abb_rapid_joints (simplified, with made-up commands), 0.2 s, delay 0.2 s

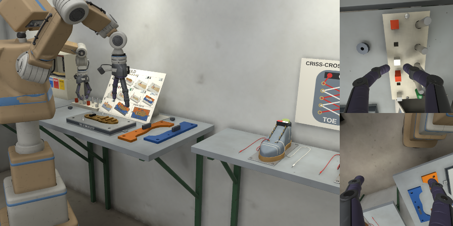R joints -19 145 28 120 -56 39 66, 327 -343 256, 0 0 -100, 0 100 0, 126, tips 0 -74 146, 0 74 147. L joints 108 56 -130 65 -69 19 -57, 403 550 67, 0 0 -100, 92 39 0, 26, tips 0 22 146, 0 -21 146. Torso joints 528. Base. Camera -139 -1639 593, 45 85 -28, 88 -47 0
T_ROB_R: MoveAbsJ [-19.3,144.5,27.5,119.8,-56.4,39.4,65.9], v10, fine, tool0;
T_ROB_R: g_MoveTo 126.1;
T_ROB_R: Set_thumb [0.0,-74.4,146.1];
T_ROB_R: Set_index [0.0,73.6,146.7];
T_ROB_L: MoveAbsJ [107.6,55.6,-130.1,65.2,-69.3,19.1,-57.1], v10, fine, tool0;
T_ROB_L: g_MoveTo 25.7;
T_ROB_L: Set_thumb [0.0,21.6,145.8];
T_ROB_L: Set_index [0.0,-20.7,146.3];
Set_torso [528.3];
Set_base [0.0,0.0,0.0];

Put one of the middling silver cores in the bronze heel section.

T_ROB_R: MoveAbsJ [-19.0,144.7,27.6,119.6,-56.6,39.9,65.7], v10, fine, tool0;
T_ROB_L: MoveAbsJ [106.0,55.7,-129.2,64.1,-68.7,18.6,-56.8], v40, fine, tool0;
T_ROB_L: g_MoveTo 25.8;
T_ROB_L: Set_index [0.0,-21.0,146.4];
Set_torso [525.9];
Set_base [-0.1,0.0,0.0];
